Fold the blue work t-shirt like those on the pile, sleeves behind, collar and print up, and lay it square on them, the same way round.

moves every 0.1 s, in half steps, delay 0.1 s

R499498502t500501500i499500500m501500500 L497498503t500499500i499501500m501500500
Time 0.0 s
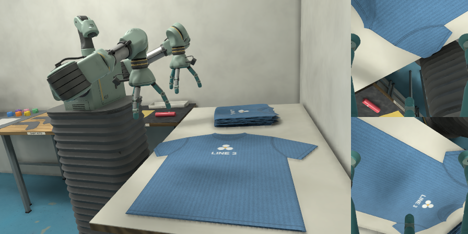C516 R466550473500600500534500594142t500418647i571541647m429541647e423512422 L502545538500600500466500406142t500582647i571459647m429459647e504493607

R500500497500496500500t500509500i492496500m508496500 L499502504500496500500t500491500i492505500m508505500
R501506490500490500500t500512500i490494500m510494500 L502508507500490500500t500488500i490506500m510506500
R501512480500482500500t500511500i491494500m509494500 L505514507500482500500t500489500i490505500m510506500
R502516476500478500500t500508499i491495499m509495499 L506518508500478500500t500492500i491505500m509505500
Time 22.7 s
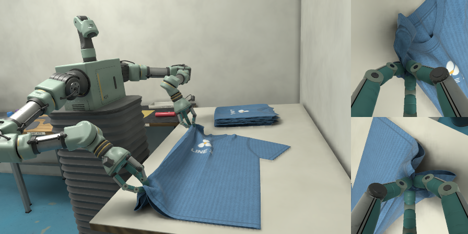C516 R461598421570567476437574523005t500496646i510508647m488508645e350556423 L508598554538591486586459469005t500502647i503486648m486494641e505539630

R463520513502502507500e475524521 L465522517502498507500
R463520513502500510500 L463522516502498507500
R463520513504500511500 L462522517504500508500
R463518513504500511500 L462522517504500508500
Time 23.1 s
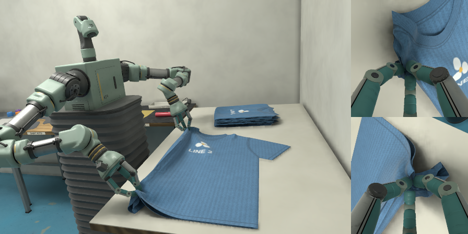C516 R455602422567570476434571524005t500496646i510508647m488508645e347559426 L502602556535593487587463469005t500502647i503486648m486494641e504541630

R464516514504500511500 L465520517504500508500
R467514514504500511500 L465518517504500508500
R468512513504500511500 L469514515502500507500
R470508511502500510500 L469512515502500507500
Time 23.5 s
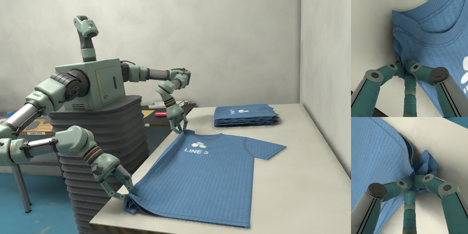C516 R449606425562575478429566526005t500496646i510508647m488508645e343557427 L496606559530595489589468468005t500502647i503486648m486494641e504544630

R473506511502500510500 L470510514502498507500
R475506511502500510500 L473508514503498505500
R475506511502500510500 L474506512503500505500
R477504509502500507500 L476506513503500505500
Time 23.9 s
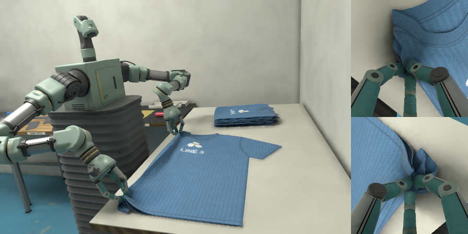C516 R444608427557579480425561527005t500496646i510508647m488508645e341555427 L491608561527596490590471468005t500502647i503486648m486494641e503546630

R478502508502500507500 L476506513502500507500
R478500508502500507500 L477504512
R484500507502500507500 L481502510502500504500
R491498505
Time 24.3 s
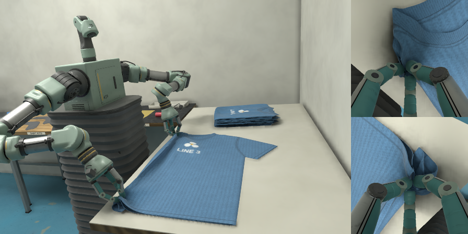C516 R440609428554582481423557527005t500496646i510508647m488508645e339554427 L487609562524597491591475467005t500502647i503486648m486494641e503547630

hold
hold
Li471530471
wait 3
Rt500519487i475483480m522487484 Lt500480486i475526476m512505493
Rt500496497i494494493m505497495 Lt500503497i497513492m499498501
Rt500474501i518508500m483509501 Lt500527501i524498499m483488505
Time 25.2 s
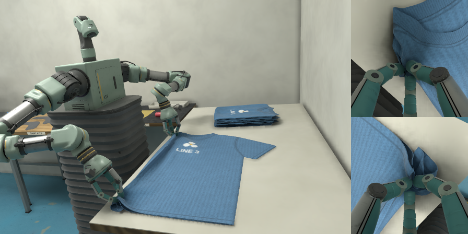C516 R439609428553583482422556528006t500495646i510508646m487507645e339553427 L486609562523597492591476467006t500504646i503486648m485494641e503547630

Rt500463501i527514501m476514502 Lt500538501i533492499m478485505
Rt500466501i529516502m473516503 Lt500534499i537487500m478484504
Rt500482499i517509500m485509501 Lt500520499i520491500m487492502
Rt500495499i506503499m495504500 Lt500507499i507497499m496497500
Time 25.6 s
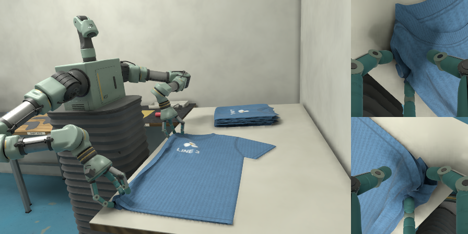C516 R439609428553583481422556528065t500459647i534520647m465520647e339553427 L486609563523597492591476467065t500540647i535480647m464479647e503547630

Lt500501500i500499500
R497492503502500501500 L499492502i499500500
R496482502502500504500 L499482502500500503500m501501500
R496470502504500508500 L499472502
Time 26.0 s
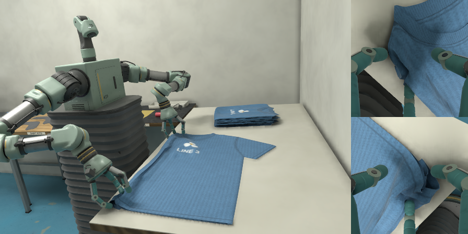C516 R439609428552583482422556528070t500457646i537521646m463522647e339553427 L486608563523597492591476467071t500543646i538478646m463478646e503547630

R496462502504500511500 L499464502502500504500
R497456500504500514500 L500460503502500504500
R497454500504500514500 L502456501502500507500
R501450498506500515500 L506452500502500507500
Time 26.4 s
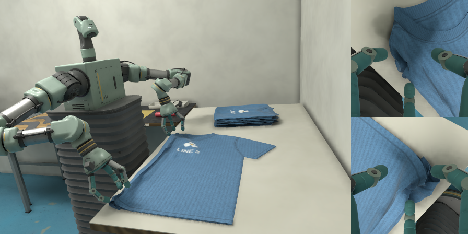C516 R439602428547587484418549529070t500457646i537521646m463522647e342547424 L486603563520598493592479467070t500543646i538478646m463479646e504544630

R506446500506500515500 L508448499502500507500
R511444496504500517500 L513446497502500507500
R515444494506500518500 L517446496502500507500
R519444493506500518500 L524448494502500507500
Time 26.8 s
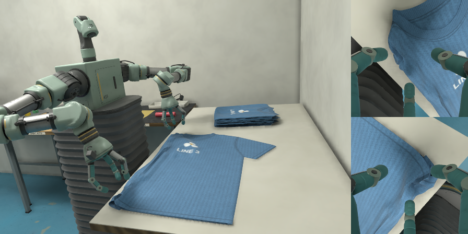C516 R440594427538591487414540531070t500457646i537521646m463522647e348538419 L488594562516599494593483466070t500543646i538478646m463479646e505538630

R526446491506500518500 L528450492502500507500
R532448490506500518500 L533452491502500507500
R536452488507500519500e580388486 L535454490504500508500
R540456489507500519500e582398493 L539458488504500508500
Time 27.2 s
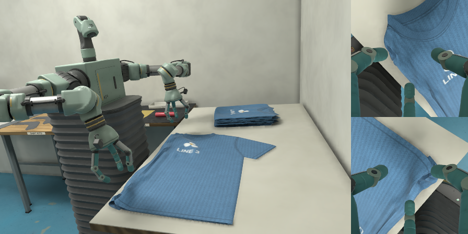C516 R445585425527596490410529532070t500457646i537521646m463522647e359522414 L493585560512599496593488466070t500543646i538478646m463479646e506532630

R544460488506500518500e585416498 L543462486502500507500
R544464488506500518500e586424504 L543466486502500507500
R546468486504500517500 L544470488502500507500
R544472488506500515500 L543474486502500507500
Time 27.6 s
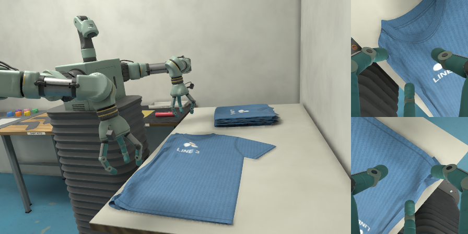C516 R453578423514599495407515533070t500457646i537521646m463522647e377503414 L501578557506600498594494466070t500543646i538478646m463479646e507526628

R544478488506500515500 L543478486502498507500
R540480489506500515500 L540480487
R537482490504500514500 L536484488502500504500
R533484491504500511500 L533486491502500504500
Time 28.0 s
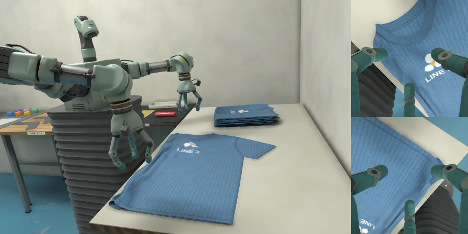C516 R460575420506600498406506534070t500457646i537521646m463522647e387497415 L508575555503600499594497466070t500543646i538478646m463479646e507523625

R532488493502500510500 L529488493502500504500
R522490495502500507500 L522490495
hold
R502496501
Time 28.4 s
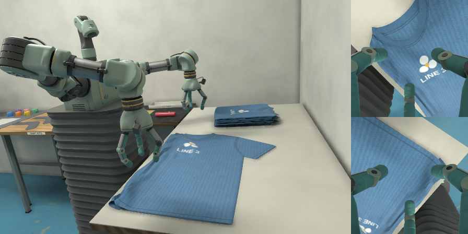C516 R465574419500600500406500534070t500457646i537521646m463522647e397493418 L513574553500600500594500466070t500543646i538478646m463479646e508521623

R499496502
hold
hold
R499498504
R499498507 L499500507 B500498500
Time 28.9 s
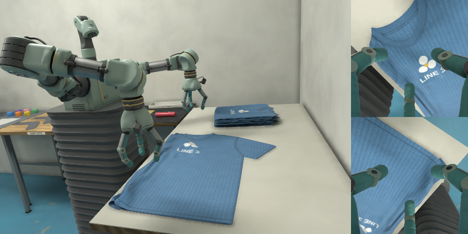C516 R465574419500600500406500534070t500457646i537521646m463522647e397493418 L513574553500600500594500466070t500543646i538478646m463479646e508521623

R499498510 L499498510 B501497500
R500496513 L498498514 B501495500
R500496516 L500498516 B502493500
R500496521 L500498521 B502491500
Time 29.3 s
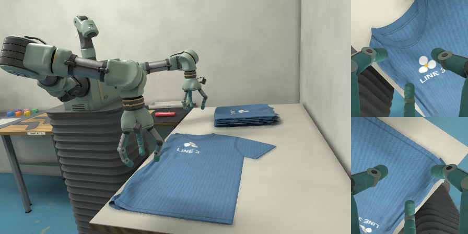C516 R465574419500600500406500534070t500457646i537521646m463522647e398493417 L513574553501600500594500466070t500543646i538478646m463479646e507521623

R499498526 L501498524 B503490500
R500498528 L502498528 B502489500
R501496533 L501498533 B503487500
R502496535 L502496535 B503486500
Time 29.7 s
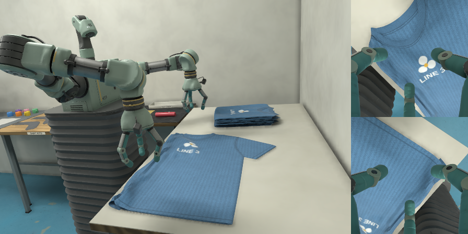C516 R465574419500600500406500534070t500457646i537521646m463522647e398492413 L513574553500600500594500466070t500543646i538478646m463479646e506521622

R503496537e516502503 L502496535 B504485500
R502498538 L503498537 B503484499
R503498539 L503498539 B504484499
R502498541 L502498541 B504483500
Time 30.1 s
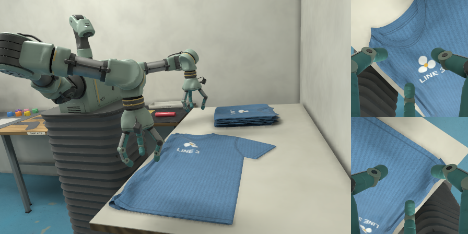C516 R465574419500600500406500534070t500457646i537521646m463522647e399492406 L513574552500600500594500466070t500543646i538478646m463479646e503521622

R502496541 L501496543 B504483500
R504498542 L504498542 B504483500
R502498541 L502498541 B504484500
R502498541 L502498541 B504484500
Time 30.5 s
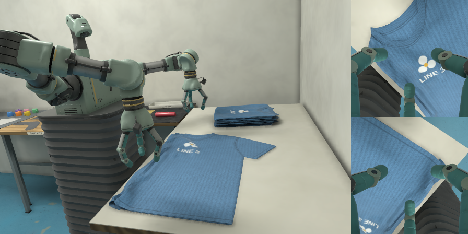C516 R465574418500600500406500534070t500457646i537521646m463522647e400491402 L513574552500600500594500466070t500543646i538478646m463479646e500520622

R503496539 L503498539 B503484500
R502496538 L502498538 B503485500
R502498535 L502498535 B503486500
R500498534 L501498533 B503487500
